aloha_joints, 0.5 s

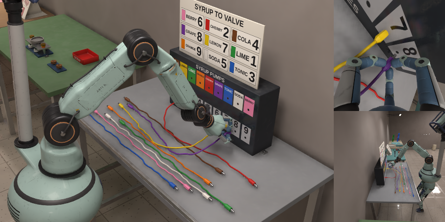R joints 19 39 107 -37 -23 84, 629 -171 76, 74 -3 -67, 30 -87 38, 13, tips 0 -16 132, 11 6 132, -13 8 132. Torso joints 305. Base. Camera -477 -1204 1101, 52 68 -52, 79 -61 0
[0.338, 0.688, 1.874, -0.640, -0.400, 1.460, 0.09, 0.000, -0.016, 0.132, 0.011, 0.006, 0.132, -0.013, 0.008, 0.132, 0.305, 0.000, 0.000, 0.000]

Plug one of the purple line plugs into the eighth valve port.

[0.338, 0.690, 1.869, -0.641, -0.399, 1.463, 0.00, 0.000, -0.008, 0.126, 0.011, 0.006, 0.132, -0.004, -0.002, 0.124, 0.305, 0.000, 0.000, 0.000]
